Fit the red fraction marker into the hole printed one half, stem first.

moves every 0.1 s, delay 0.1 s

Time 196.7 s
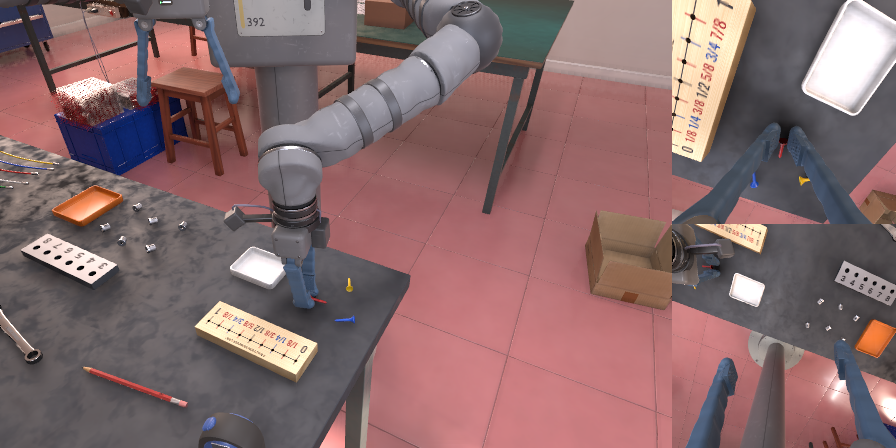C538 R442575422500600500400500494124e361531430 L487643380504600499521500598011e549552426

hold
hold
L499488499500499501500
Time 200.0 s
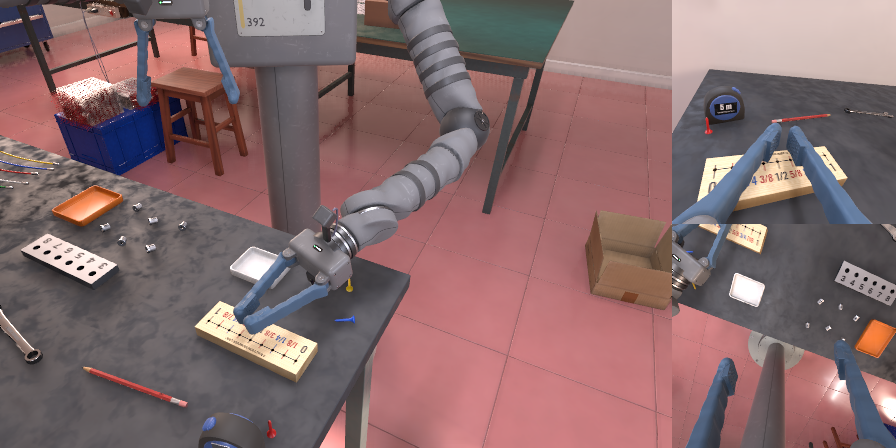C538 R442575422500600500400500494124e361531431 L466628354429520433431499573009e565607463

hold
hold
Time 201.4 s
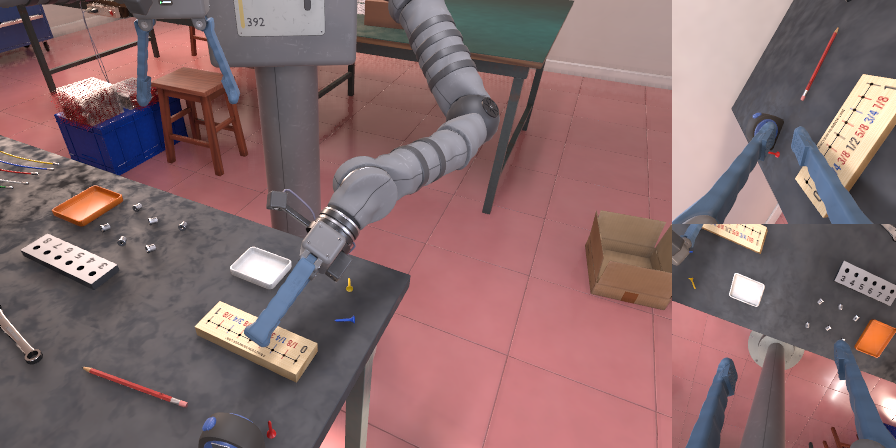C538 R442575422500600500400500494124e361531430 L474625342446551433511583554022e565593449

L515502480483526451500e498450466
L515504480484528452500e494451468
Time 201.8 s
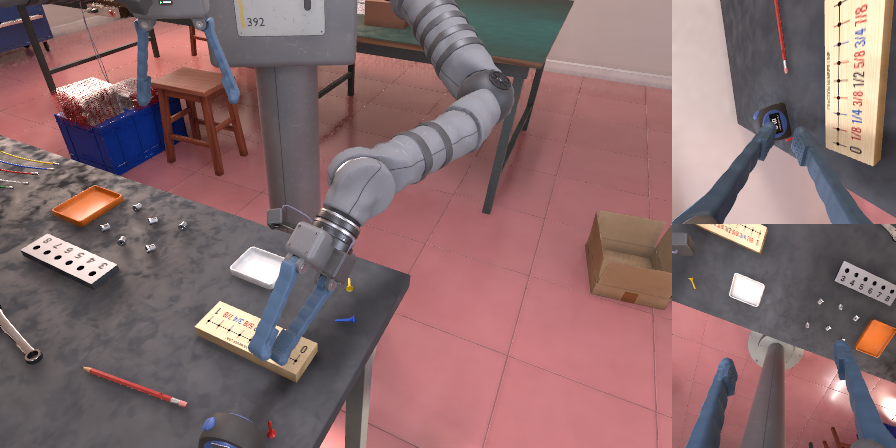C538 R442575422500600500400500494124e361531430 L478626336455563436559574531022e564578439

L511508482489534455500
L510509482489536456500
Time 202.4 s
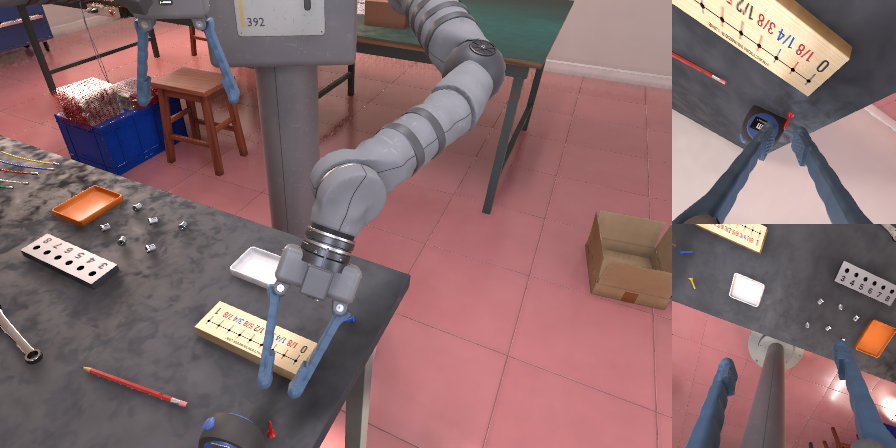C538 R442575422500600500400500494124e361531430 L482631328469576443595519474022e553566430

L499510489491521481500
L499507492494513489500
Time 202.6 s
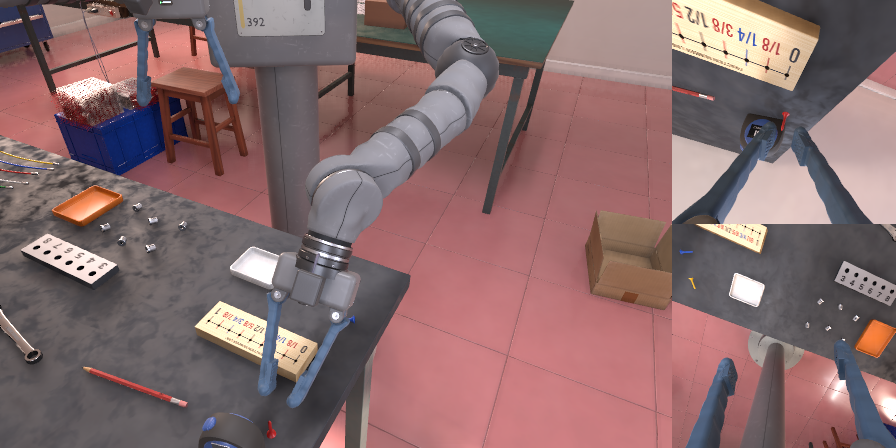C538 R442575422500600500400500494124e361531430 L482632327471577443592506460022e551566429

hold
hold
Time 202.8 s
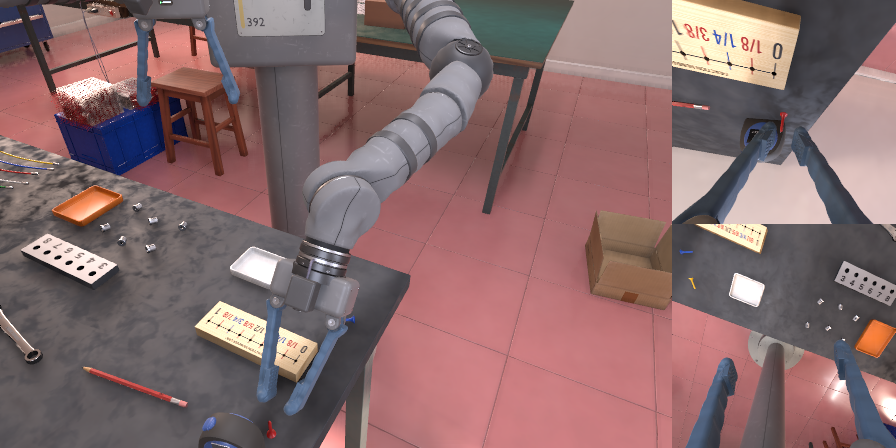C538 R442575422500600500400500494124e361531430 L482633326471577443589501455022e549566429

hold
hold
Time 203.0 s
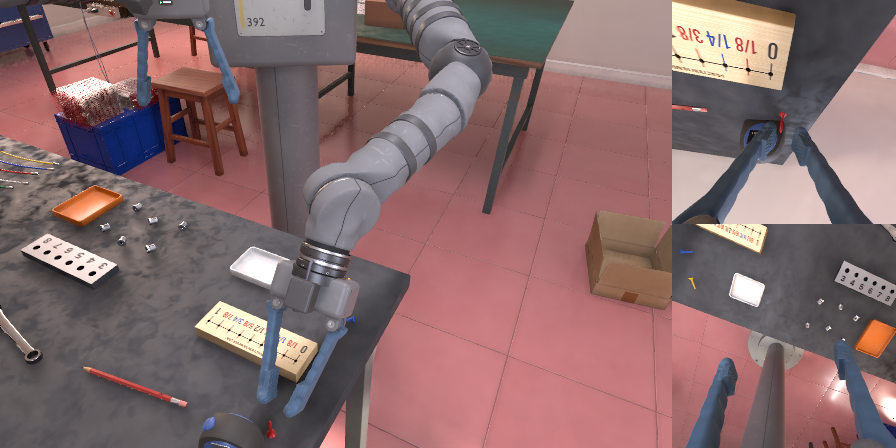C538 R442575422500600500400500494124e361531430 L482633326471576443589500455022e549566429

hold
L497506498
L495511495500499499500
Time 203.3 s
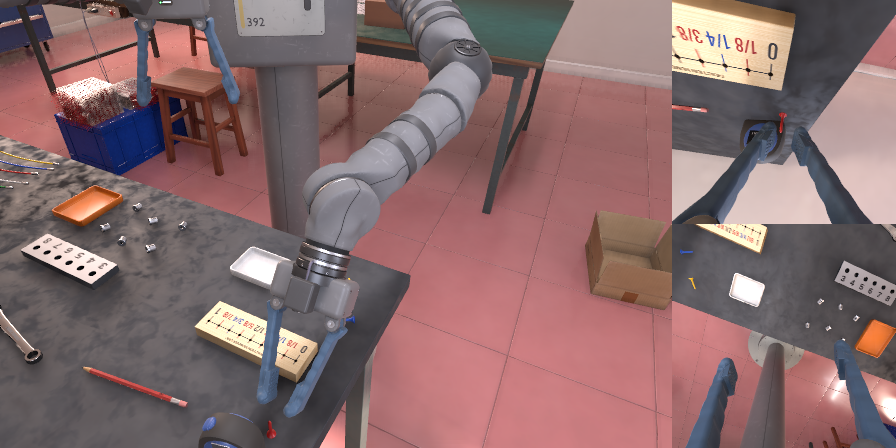C538 R442575422500600500400500494124e361531430 L482633325471576443589500455022e549566429

L492515492
L492516491
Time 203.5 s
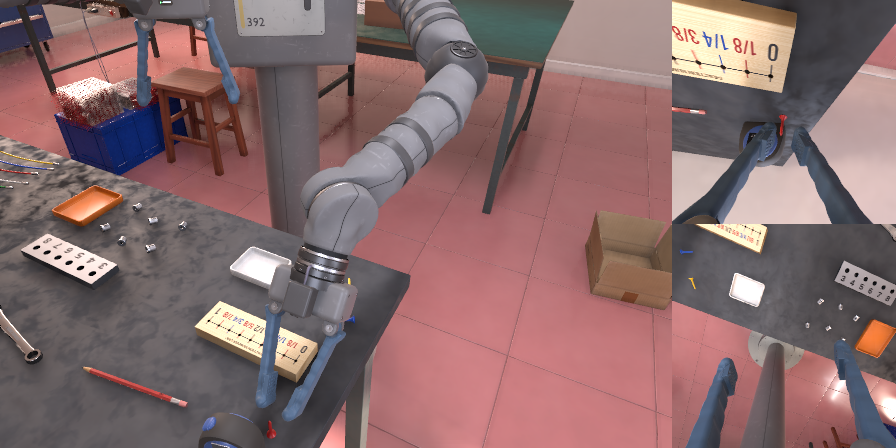C538 R442575422500600500400500494124e361531430 L480636324472577443590500456022e546567429

L494514491
L496512492
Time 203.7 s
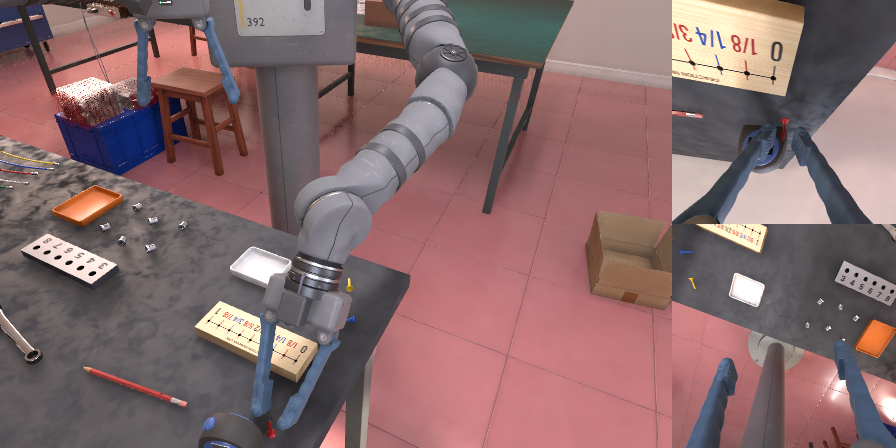C538 R442575422500600500400500494124e361531430 L479638323472577443590500456022e542569429

L497508494
L498505496
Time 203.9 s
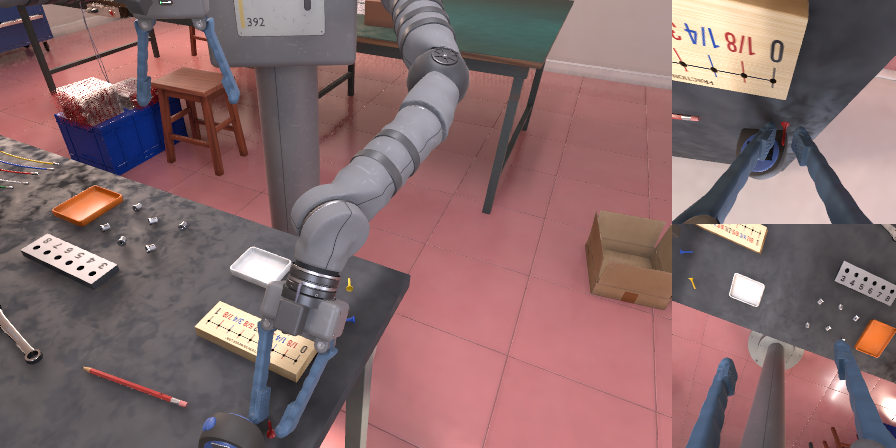C538 R442575422500600500400500494124e361531430 L479640322472577443590500456022e539569429

hold
hold
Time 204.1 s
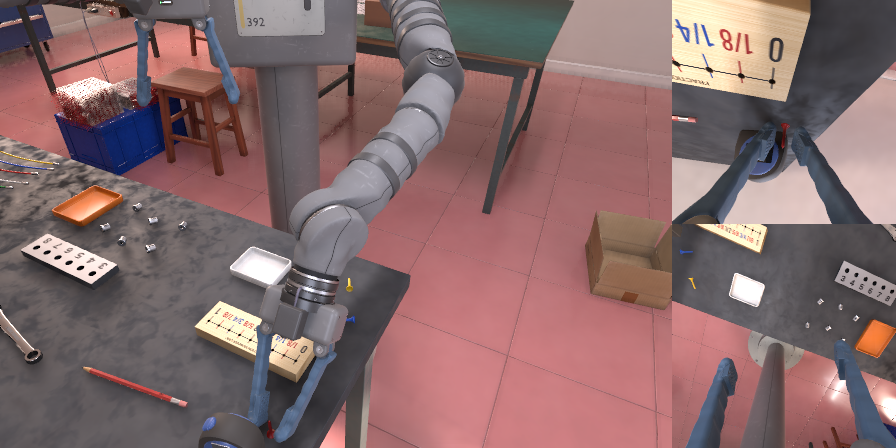C538 R442575422500600500400500494124e361531430 L478640321472577442590500456022e538570429

L500501499
L500501500500500500478
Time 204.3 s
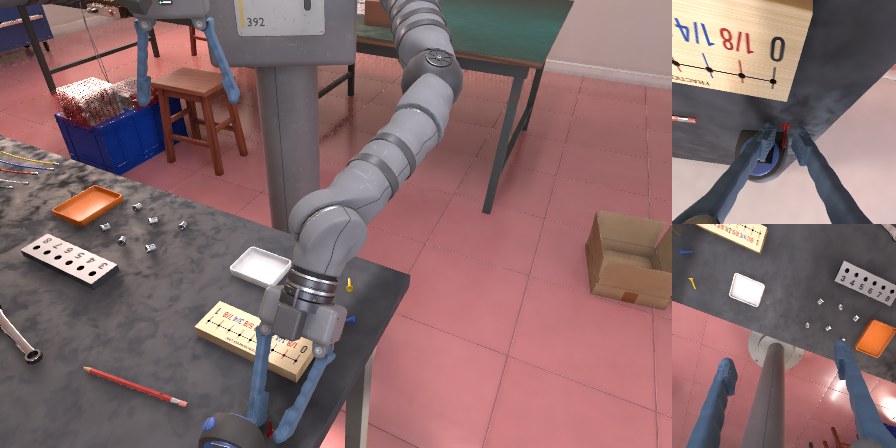C538 R442575422500600500400500494124e361531430 L479640321472577442590500456022e538570429

hold
L500500500
hold
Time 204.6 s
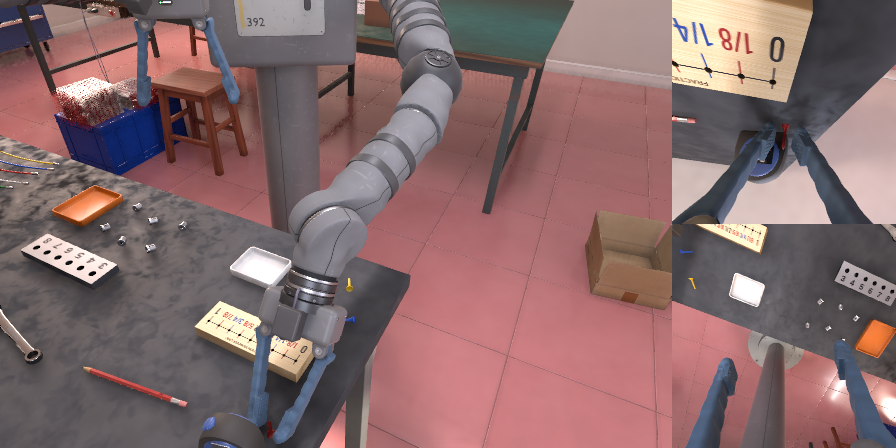C538 R442575422500600500400500494124e361531430 L478641321472577442590500456022e538570429

hold
hold
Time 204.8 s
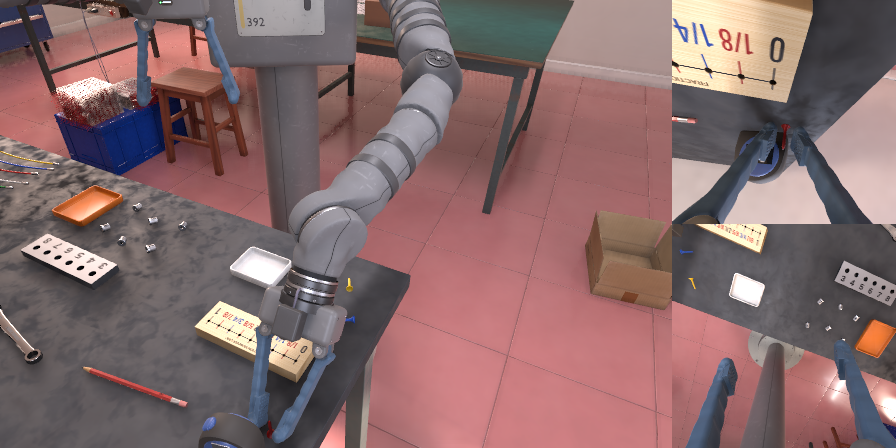C538 R442575422500600500400500494124e361531430 L479641321472577442590500456003e538570429

hold
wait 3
L502492504502497499500
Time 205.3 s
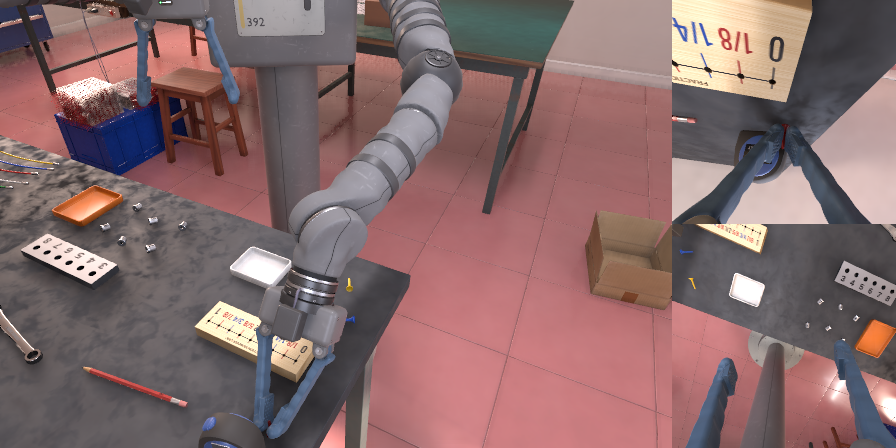C538 R442575422500600500400500494124e361531430 L478640321472577442590500456002e538570429

L503485509504493499500e510485496
L505480514509485497500
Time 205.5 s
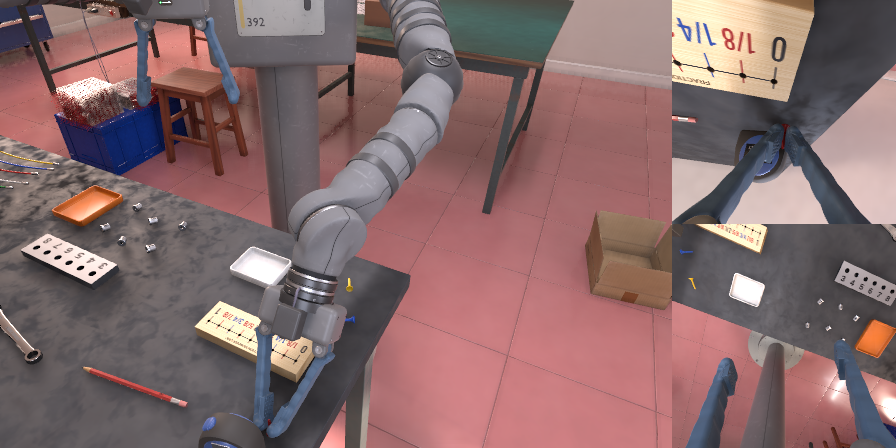C538 R442575422500600500400500494124e361531430 L479638323475578443591500459002e539568428

L506480519514477496500
L506482524518472495500
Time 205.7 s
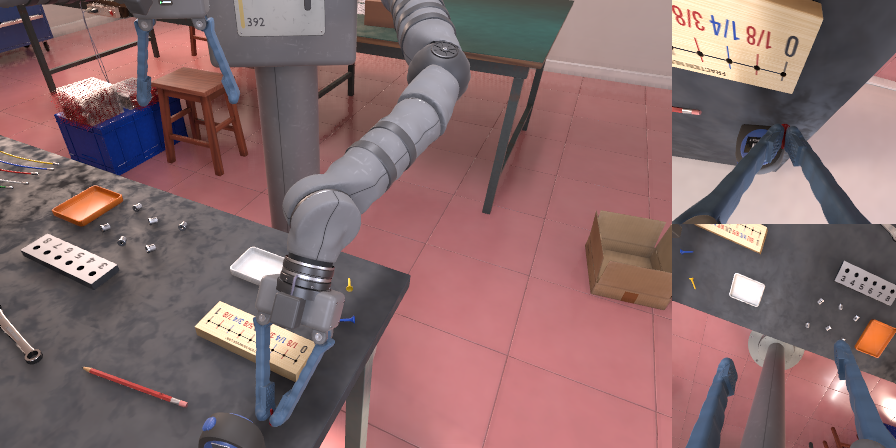C538 R442575422500600500400500494124e361531430 L480635326483582446596501471002e540565427

L507484528520468495500
L508486532521467497500
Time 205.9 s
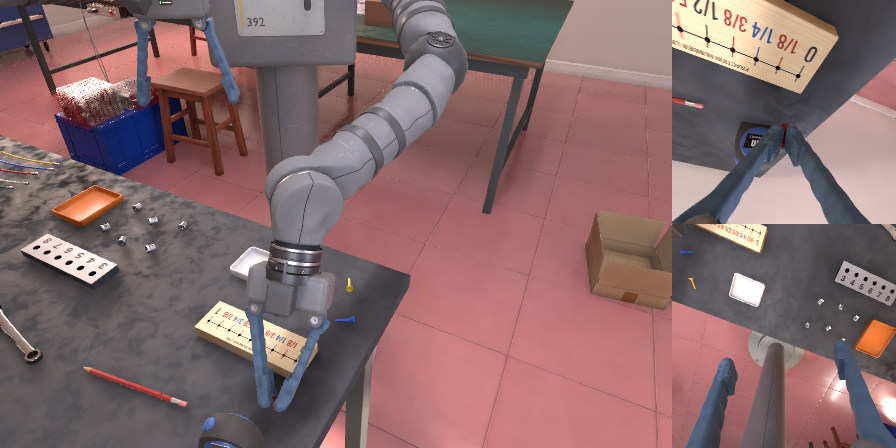C538 R442575422500600500400500494124e361531430 L481633329491587451599501483002e537561426

L507488536521467499500
L507490538521467501500
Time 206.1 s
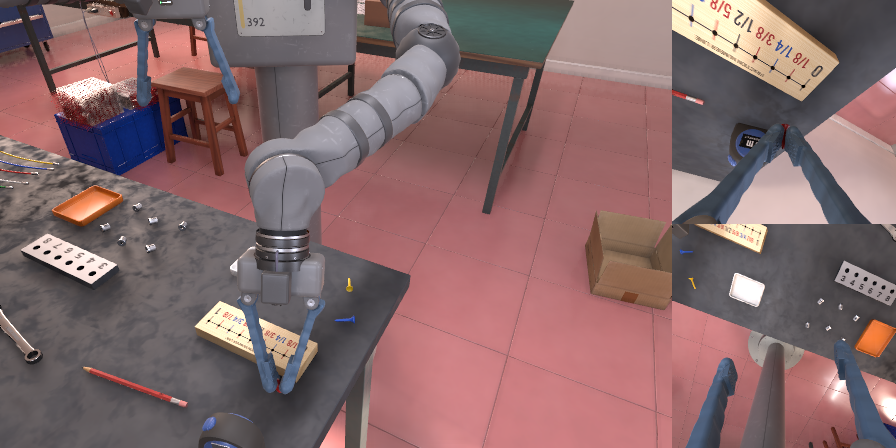C538 R442575422500600500400500494124e361531430 L482631334499592460600501501002e533558425

L506492541521467502500
L505494541521467504500
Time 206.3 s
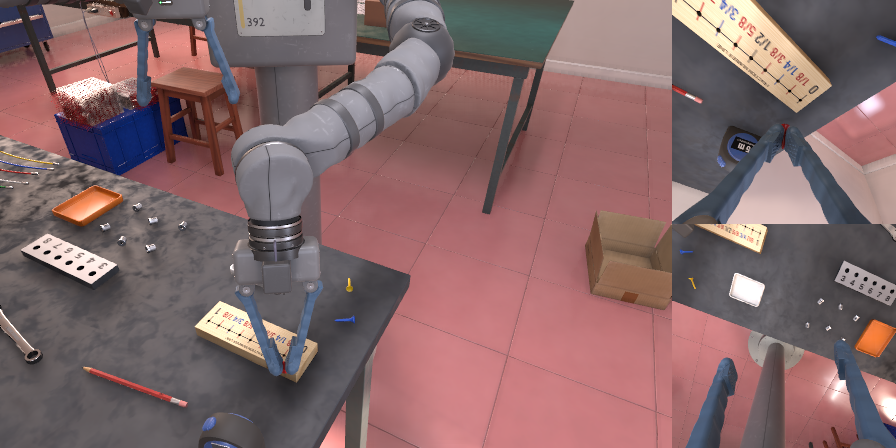C538 R442575422500600500400500494124e361531430 L484629341505596473597501523002e531557425

L504495542521467506500e495491498
L504498543520467508500
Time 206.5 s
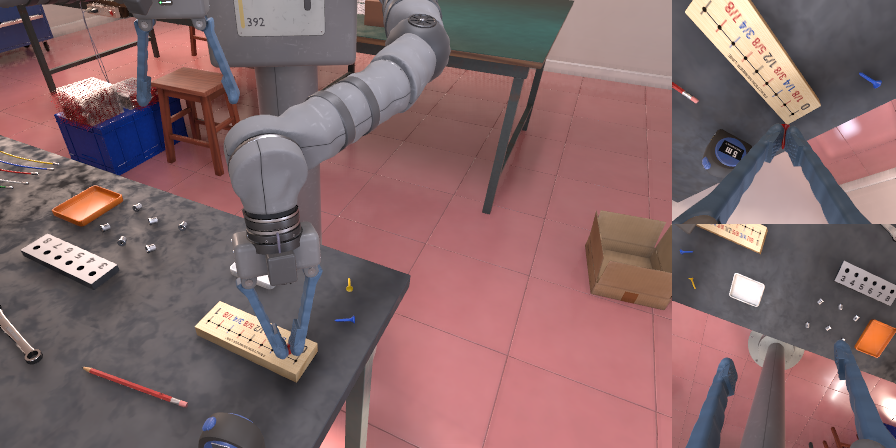C538 R442575422500600500400500494124e361531430 L484629346506598481593501536002e530556425

L504500543520467510500
L504502542519467512500
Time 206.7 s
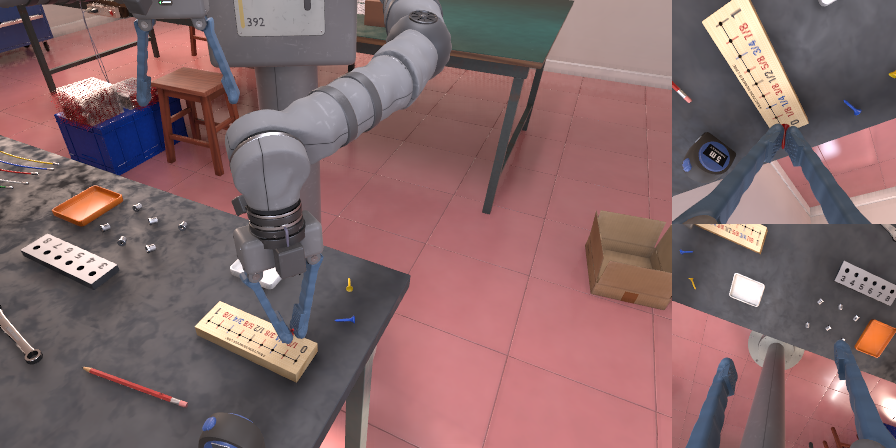C538 R442575422500600500400500494124e361531431 L485629353504600492585501552002e532555425

L503504540518468514500
L502507538516467515500
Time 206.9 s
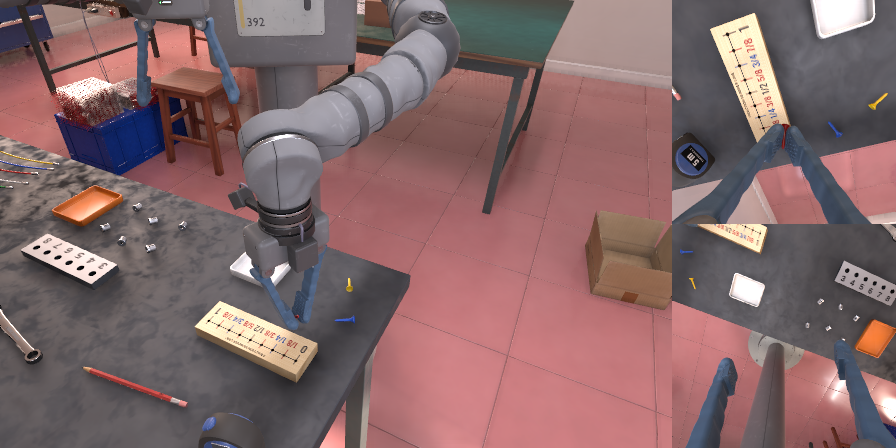C538 R442575422500600500400500494124e361531431 L485629359498600501575501566002e536555425

L502509536515467516500
L501512533513467517500
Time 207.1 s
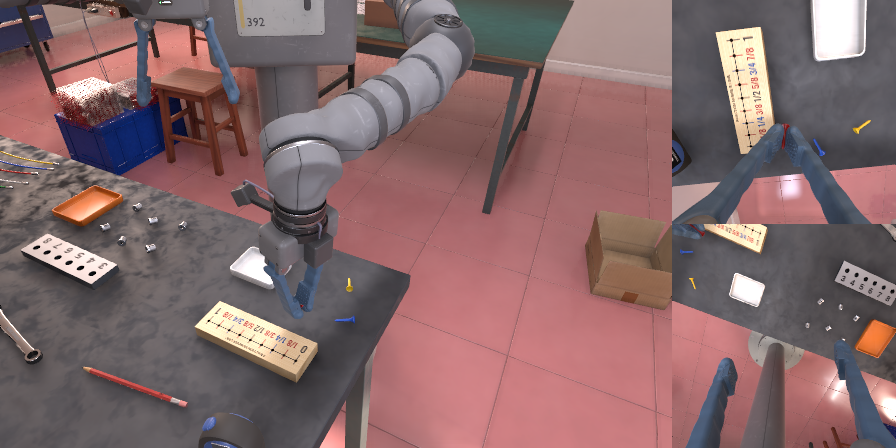C538 R442575422500600500400500494124e361531431 L486631366487599509558501581002e543557426

L501513529511468518500
L499514524509469519500
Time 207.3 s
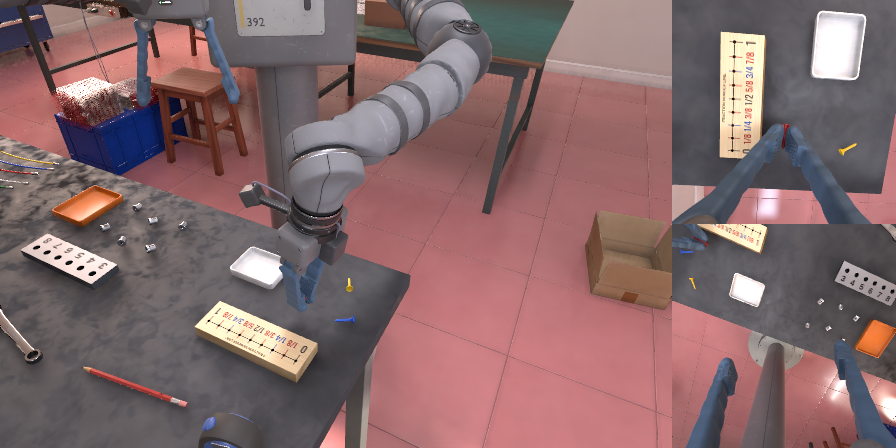C538 R442575422500600500400500494124e361531431 L486632369479597511547501588002e551560428

L499515519507472517500
L499517514505479514500
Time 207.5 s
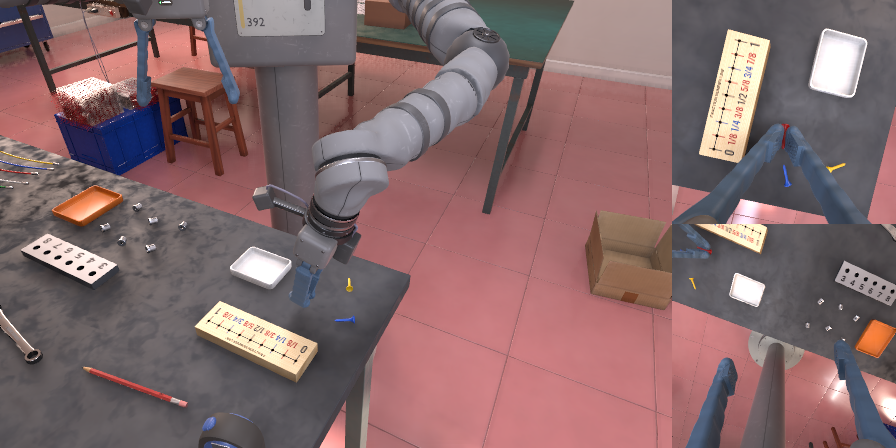C538 R442575422500600500400500494124e361531431 L486635373468594510532501595002e558564431

L499518510503486509500
L500514506
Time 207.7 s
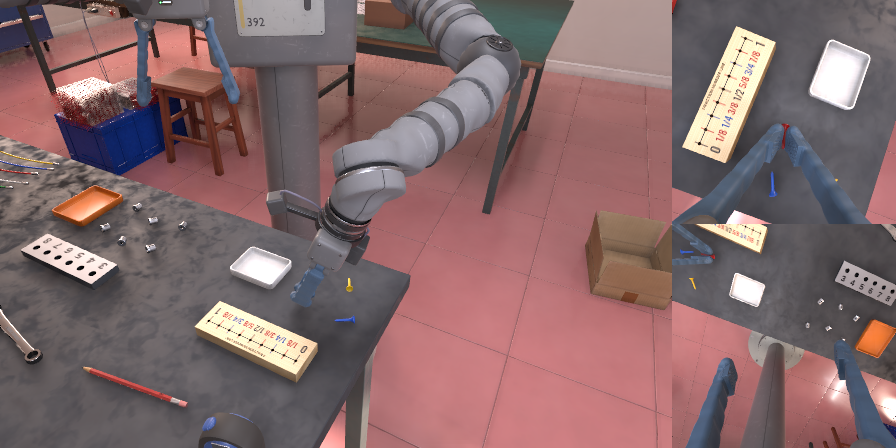C538 R442575422500600500400500494124e361531431 L486638374461592509523500597002e563567434

L500508503501497503500
hold
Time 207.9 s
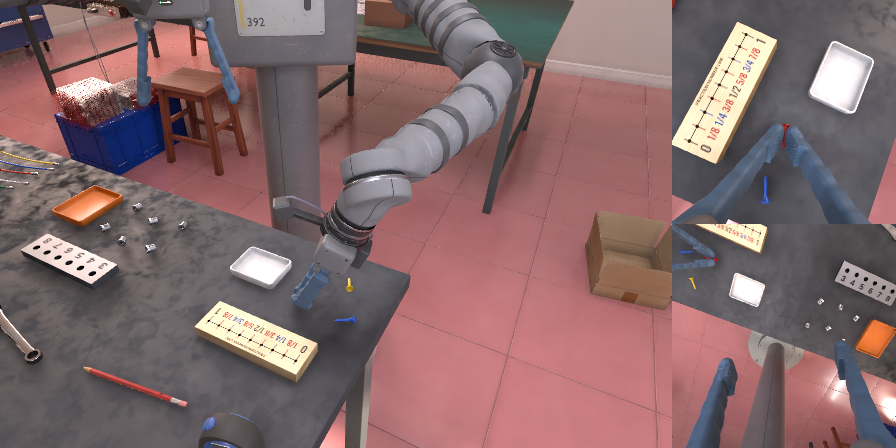C538 R442575422500600500400500494124e361531431 L486639375459591508521500598002e564569434

hold
hold
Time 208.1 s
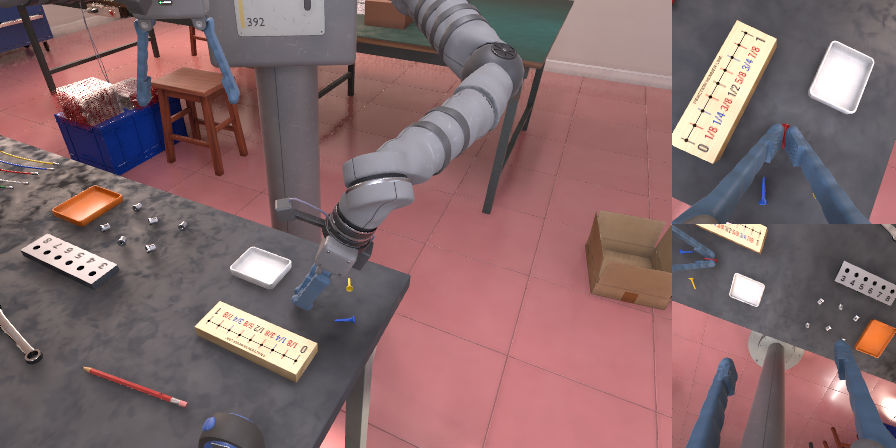C538 R442575422500600500400500494124e361531430 L486640375458590509520500598002e564569435

L500503500
L499506501499499499500
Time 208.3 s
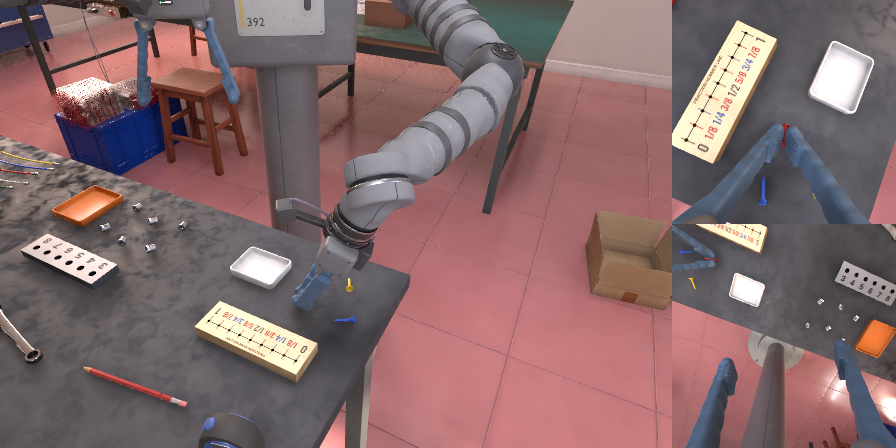C538 R442575422500600500400500494124e361531430 L486640375458590509520500598002e564569435

L499507501
L499506501499500499518
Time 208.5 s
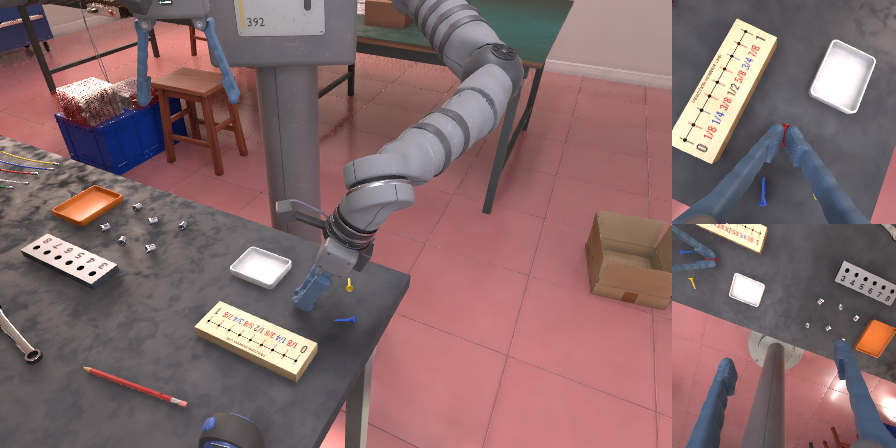C538 R442575422500600500400500494124e361531430 L485641375459591508520500598002e564569435

L500503500500500500500
L500502500
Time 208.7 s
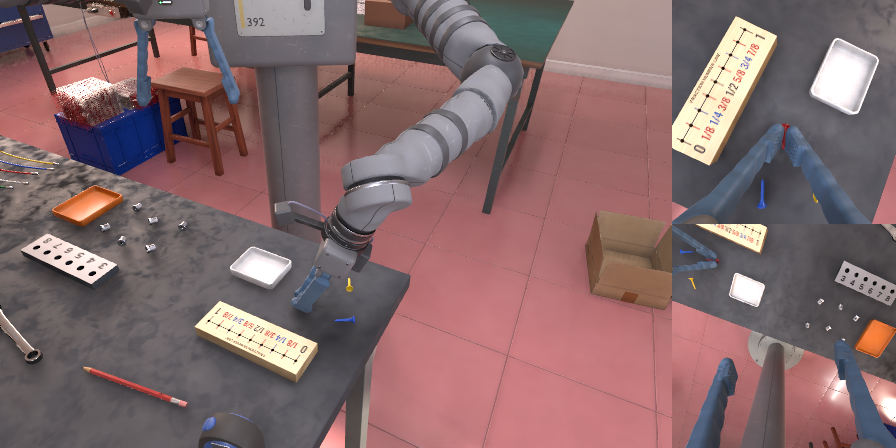C538 R442575422500600500400500494124e361531430 L485642375459591508520500598002e564570435

hold
hold
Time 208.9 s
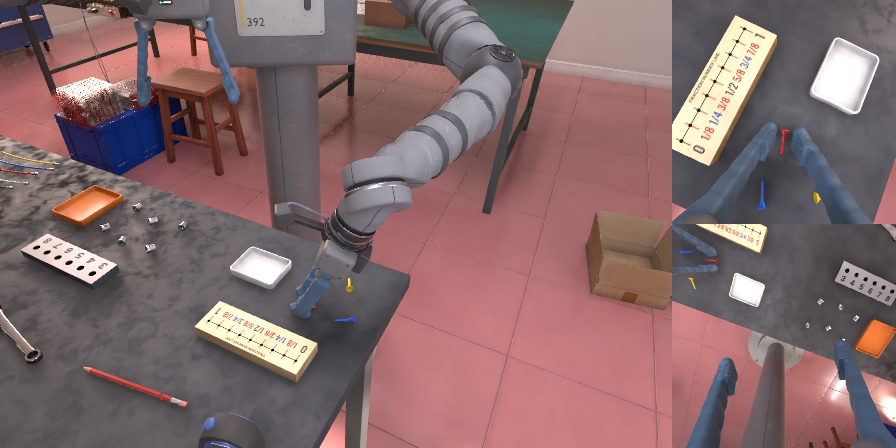C538 R442575422500600500400500494124e361531430 L485642376459591508520500598024e564570435

hold
L500499500500500499500
L500496500499500495500
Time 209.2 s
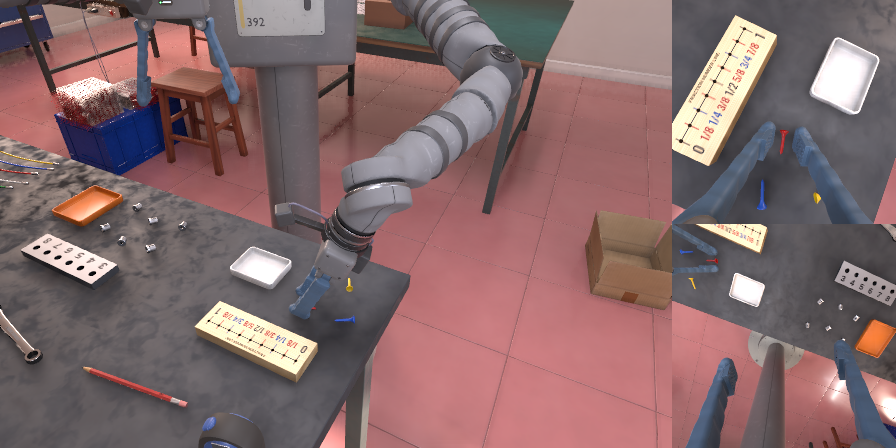C538 R442575422500600500400500494124e361531430 L485642375459591508520500598024e564570435

L499491500498500490500
L498488501497500483500
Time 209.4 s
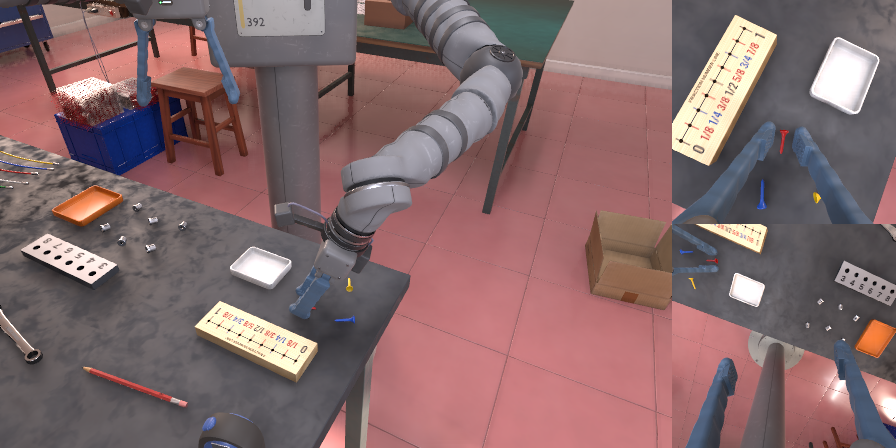C538 R442575422500600500400500494124e361531430 L485641375461592508520500598024e563568434

L496487501496500476500
L495489501495500473500
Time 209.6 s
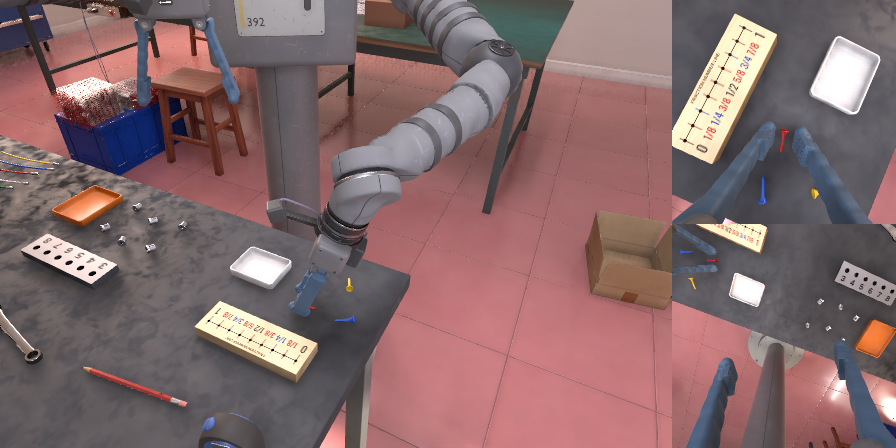C538 R442575422500600500400500494124e361531430 L485639376469595506520500598024e560564432

L494490501494500473500
L494492501495500476500
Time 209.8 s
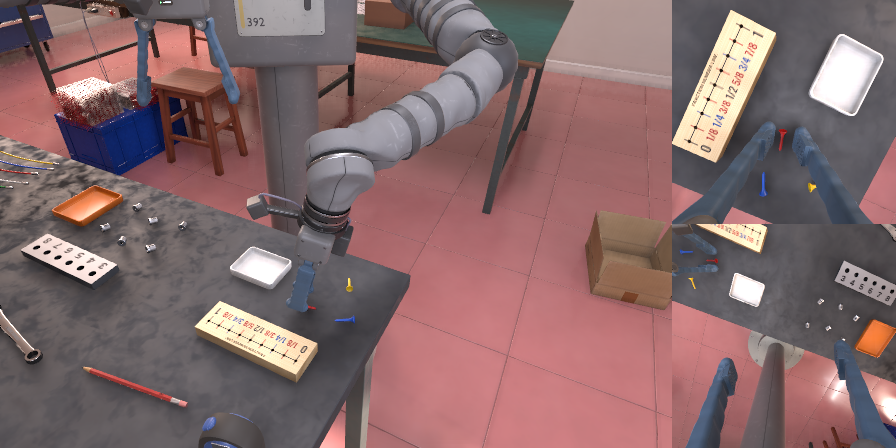C538 R442575422500600500400500494124e361531430 L484638376483599504520500598024e555559429

L494494500496500481500
L495496500498500487500
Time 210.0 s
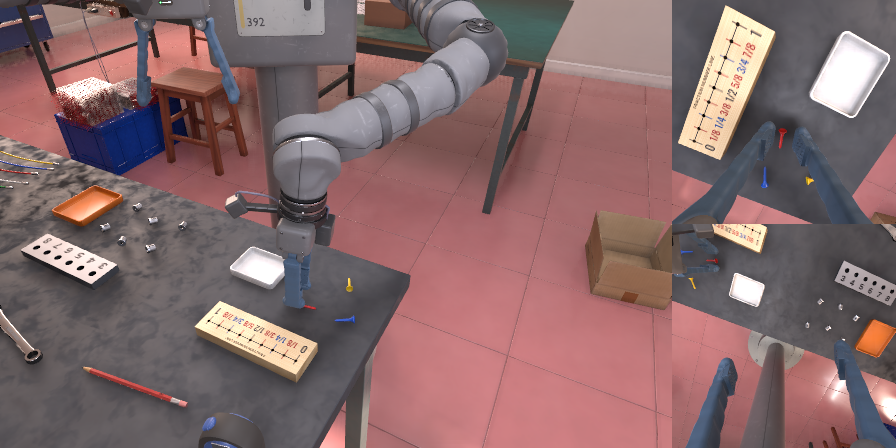C538 R442575422500600500400500494124e361531430 L483636376496600501520500598024e549556427

hold
hold
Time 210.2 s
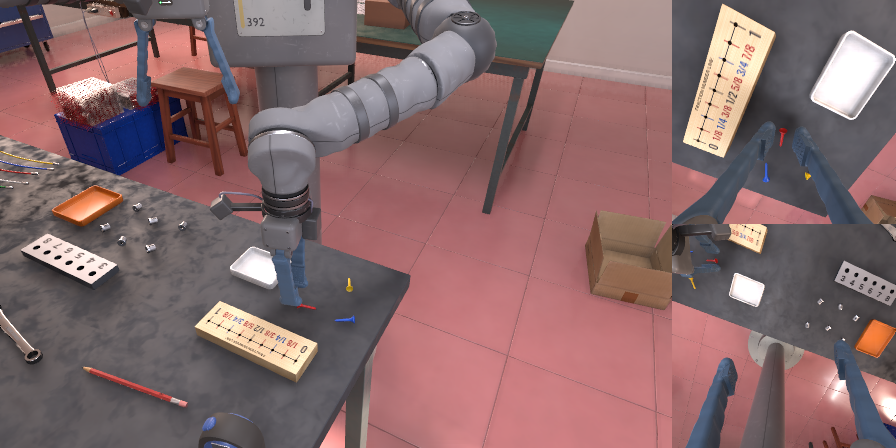C538 R442575422500600500400500494124e361531430 L482636376504600499520500598024e546555426

L500500500
hold
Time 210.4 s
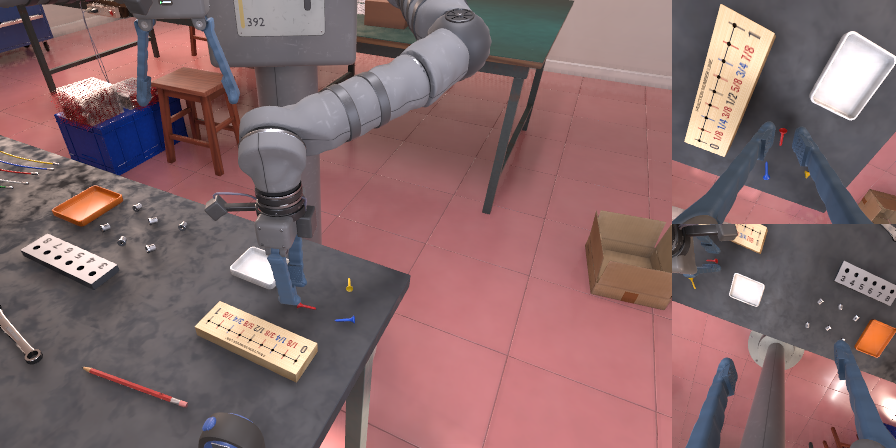C538 R442575422500600500400500494124e361531430 L482636376505600499520500598024e545554426

hold
L501506500500500501500
L501512500500500502500
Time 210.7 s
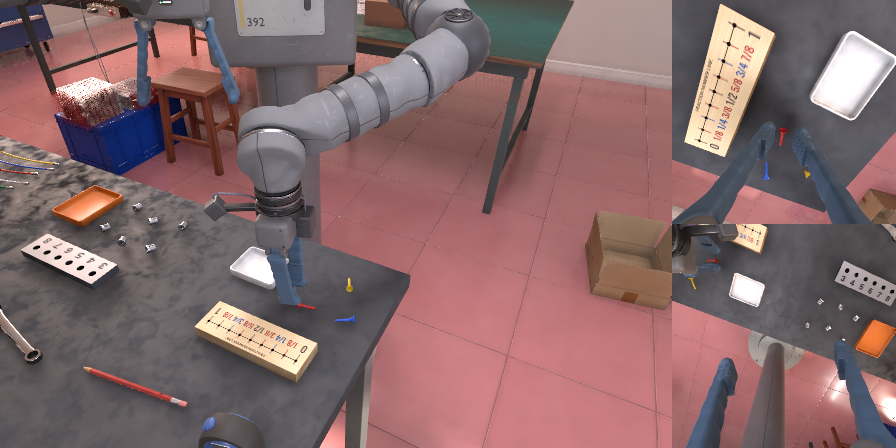C538 R442575422500600500400500494124e361531431 L482636376505600499520500598024e545555426

L502517500500499503500
L502517499500499503500
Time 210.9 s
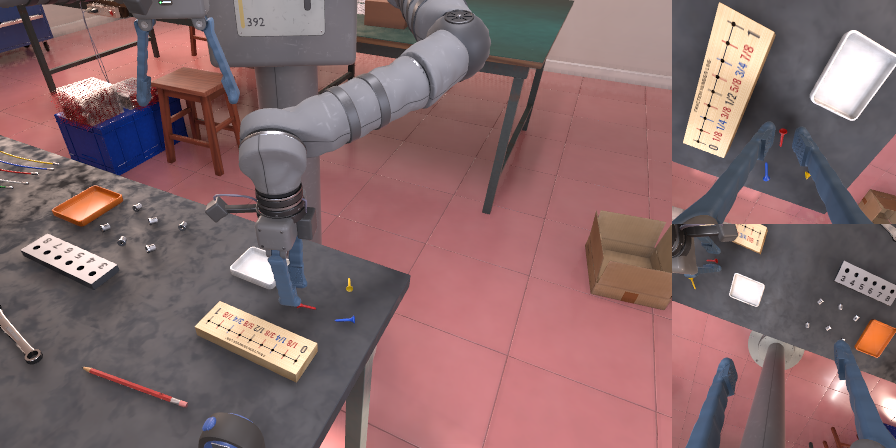C538 R442575422500600500400500494124e361531430 L483638376504600499520500598024e546556426

L501515499
L500513500
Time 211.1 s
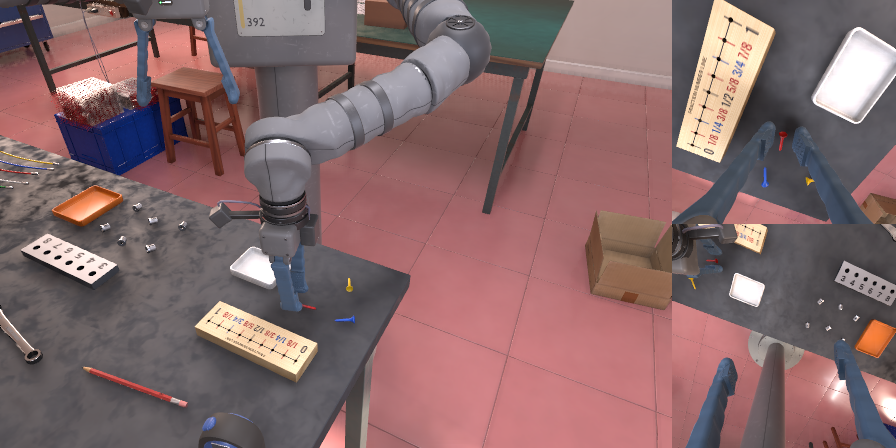C538 R442575422500600500400500494124e361531431 L483640376502600499519500598024e546558427

L500510500
L500507500
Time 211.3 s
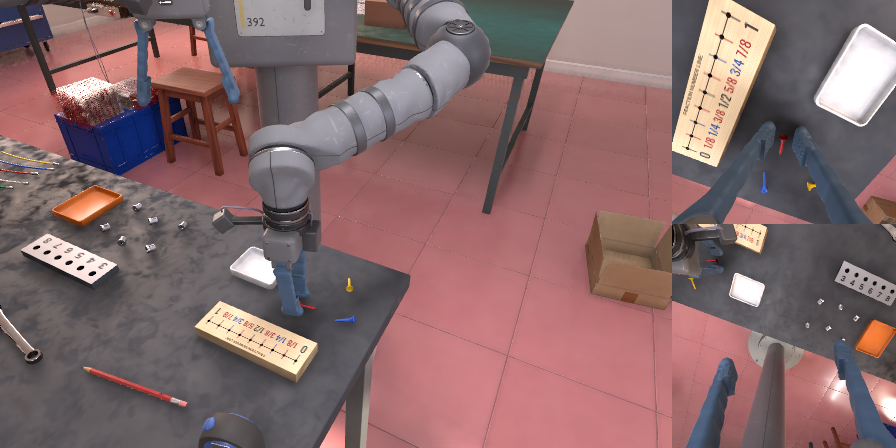C538 R442575422500600500400500494124e361531431 L483642376501600500519500598024e546559427

hold
hold
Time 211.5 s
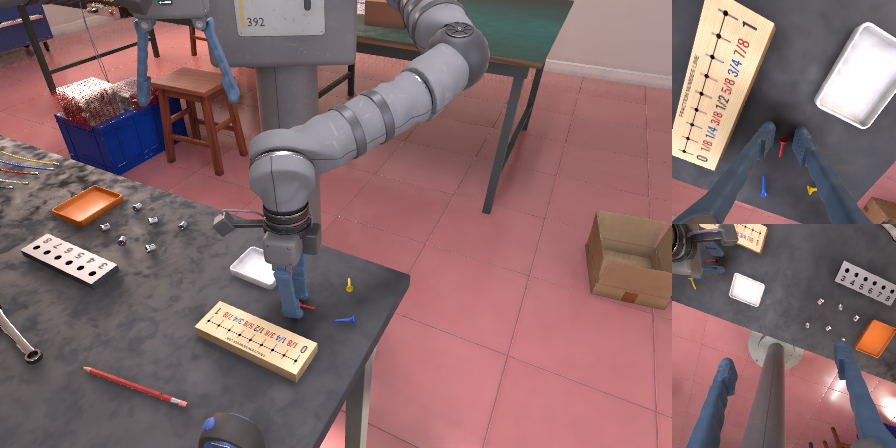C538 R442575422500600500400500494124e361531430 L483643376501600499519500598024e546559427

L500503500500500500490
L500503500500500500490
L500503500500500500490
hold
